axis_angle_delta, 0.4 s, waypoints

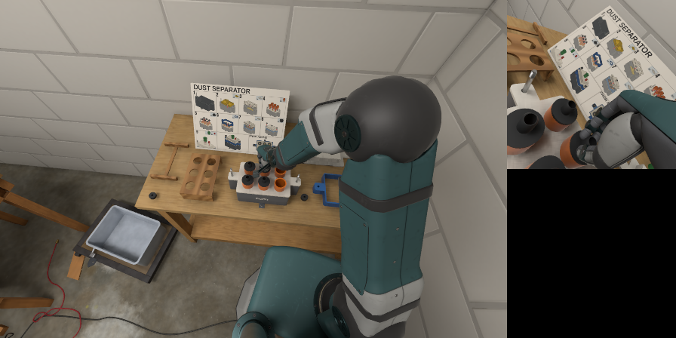R 429 313 139, 0 0 -100, 78 62 0, 9, tips 14 33 124, 21 54 125, 4 58 125. Base. Head 21 58. Camera 2 195 826, 49 19 -85, 35 -94 0

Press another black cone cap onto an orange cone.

position: 0.0 0.0 0.1; rotation: -0.80 -0.04 -0.59 0.2; gripper: 0.0; thumb: 0.0 0.2 0.0; index: 0.0 0.0 0.0; middle: 0.0 0.0 0.0
base: 0.0 0.0 0.0
